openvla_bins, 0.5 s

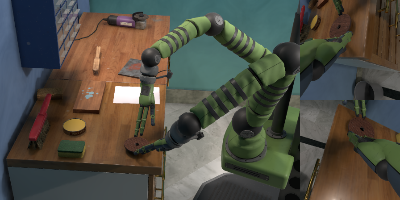R -4 67 1790, 6 70 71, -33 68 -65, 30, tips 63 122 85, 27 163 112, 5 170 124. L 32 259 1511, -18 95 25, 60 31 -74, 32, tips 63 -122 85, 27 -163 112, 4 -175 118. Camera 1921, 2 -84 -54

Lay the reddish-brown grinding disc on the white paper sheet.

115 87 191 127 128 128 76 128 128 128 128 128 128 127 129 124 115 87 191 128 128 128 66 128 128 128 128 130 130 129 130 130
